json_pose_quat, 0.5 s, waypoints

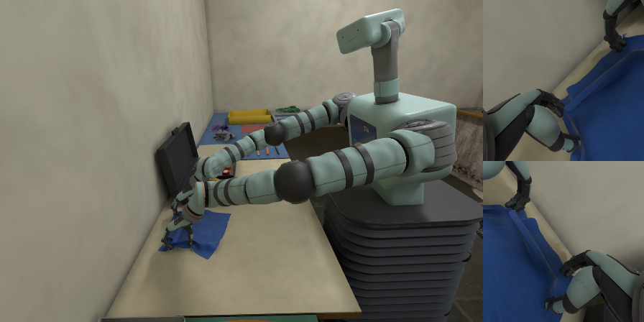R 732 -37 13, 3 0 -100, 98 19 3, 48, tips 13 9 104, 18 69 105, 4 70 105. L 714 133 13, 0 0 -100, -100 -9 0, 50, tips 12 -10 105, 17 -76 104, 4 -69 106. Base. Camera 491 771 548, 2 -93 -38, -100 -1 -4
{"right": {"position": [0.732, -0.037, 0.013], "rotation": [0.012, 0.636, 0.772, 0.012], "gripper": 0.048, "thumb": [0.013, 0.009, 0.104], "index": [0.018, 0.069, 0.105], "middle": [0.004, 0.070, 0.105]}, "left": {"position": [0.714, 0.133, 0.013], "rotation": [0.001, -0.737, 0.675, -0.001], "gripper": 0.050, "thumb": [0.012, -0.010, 0.105], "index": [0.017, -0.076, 0.104], "middle": [0.004, -0.069, 0.106]}, "base": [0.000, 0.000, 0.000]}

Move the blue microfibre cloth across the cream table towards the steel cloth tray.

{"right": {"position": [0.731, -0.036, 0.012], "rotation": [0.011, 0.635, 0.772, 0.012], "gripper": 0.046, "thumb": [0.013, 0.010, 0.104], "index": [0.018, 0.067, 0.105], "middle": [0.004, 0.069, 0.105]}, "left": {"gripper": 0.040, "thumb": [0.013, -0.018, 0.104], "index": [0.018, -0.069, 0.105], "middle": [0.004, -0.066, 0.105]}}
